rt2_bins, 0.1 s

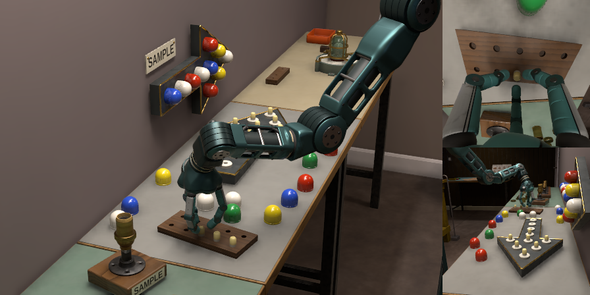R 473 308 47, 0 -1 -100, -78 62 0, 28, tips 0 -23 152, 19 11 153, -19 11 153. Base. Camera -32 1691 887, 29 -87 -41, -95 -31 0

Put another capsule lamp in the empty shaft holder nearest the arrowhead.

0 128 128 125 128 128 128 221 128 130 127 126 127 127 130 127 127 128 128 128
